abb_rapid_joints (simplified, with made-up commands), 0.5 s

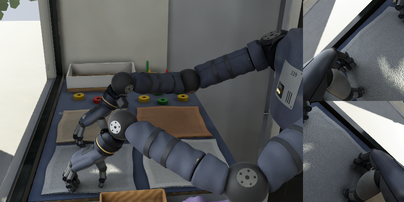R joints 62 15 -52 69 36 -71 31, 700 -70 952, -1 5 -100, 98 18 0, 50, tips 15 14 124, 21 79 125, 4 79 125, -12 80 122, -27 82 110. L joints 61 23 -53 73 42 -69 29, 699 132 952, -1 -5 -100, -99 17 0, 50, tips 15 -14 124, 21 -79 125, 4 -79 125, -12 -80 122, -27 -82 110. Torso joints 722. Base. Camera 592 942 1544, -7 -91 -40, -100 7 1
T_ROB_R: MoveAbsJ [61.6,15.0,-52.2,69.4,36.3,-71.1,31.5], v10, fine, tool0;
T_ROB_R: g_MoveTo 50.2;
T_ROB_R: Set_thumb [15.2,14.2,124.3];
T_ROB_R: Set_index [21.0,79.4,125.2];
T_ROB_R: Set_middle [4.1,79.5,125.0];
T_ROB_R: Set_ring [-12.4,79.8,121.7];
T_ROB_R: Set_little [-27.4,81.7,109.6];
T_ROB_L: MoveAbsJ [61.5,23.5,-53.1,72.9,42.1,-69.4,29.2], v10, fine, tool0;
T_ROB_L: g_MoveTo 50.3;
T_ROB_L: Set_thumb [15.0,-13.9,124.4];
T_ROB_L: Set_index [21.0,-79.0,125.2];
T_ROB_L: Set_middle [4.1,-79.3,125.1];
T_ROB_L: Set_ring [-12.4,-80.0,121.6];
T_ROB_L: Set_little [-27.4,-81.7,109.6];
Set_torso [722.5];
Set_base [0.0,0.0,0.0];

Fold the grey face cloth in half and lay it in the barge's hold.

T_ROB_R: MoveAbsJ [61.6,14.6,-53.1,69.4,35.0,-71.4,31.8], v10, fine, tool0;
T_ROB_R: g_MoveTo 50.3;
T_ROB_R: Set_thumb [15.3,14.7,124.1];
T_ROB_R: Set_index [21.0,78.8,125.4];
T_ROB_R: Set_middle [4.0,79.5,125.1];
T_ROB_R: Set_ring [-12.5,79.6,121.7];
T_ROB_L: MoveAbsJ [61.6,23.1,-53.8,72.8,40.7,-69.7,29.5], v10, fine, tool0;
T_ROB_L: g_MoveTo 49.4;
T_ROB_L: Set_thumb [15.1,-14.8,124.4];
T_ROB_L: Set_index [21.0,-79.7,125.4];
T_ROB_L: Set_middle [4.1,-78.9,125.1];
T_ROB_L: Set_ring [-12.4,-79.9,121.6];
T_ROB_L: Set_little [-27.3,-81.8,109.5];
